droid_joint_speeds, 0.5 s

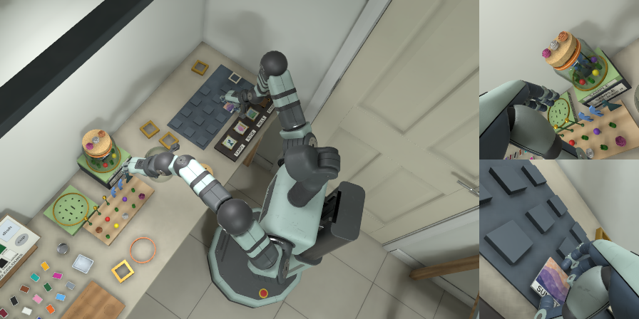R joints 137 33 -43 123 -31 25 -36, 371 -460 13, -1 0 -100, 95 -30 -1, 26, tips 13 12 91, 14 65 92, 5 37 59, -8 34 52. L joints 152 -5 32 93 29 -23 7, 561 37 267, 0 0 -100, -100 0 0, 81, tips 13 10 103, 18 -89 104, 3 -89 105, -11 -90 102. Torso joints 703. Base. Camera 278 449 1526, -1 -41 -91, -95 -28 14

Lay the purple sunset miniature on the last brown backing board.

[0.06, -0.03, -0.04, 0.03, -0.01, -0.03, 0.00, 0.86, 0.000, 0.000, 0.000, 0.000, 0.000, 0.000, 0.000, 0.000, -0.006, 0.000, 0.000, -0.006, 0.00, 0.00, 0.00, 0.00, 0.00, 0.00, 0.00, 0.00, 0.000, 0.000, 0.000, 0.000, 0.000, 0.000, 0.000, 0.000, 0.000, 0.000, 0.000, 0.000, 0.000, 0.000, 0.000, 0.000]
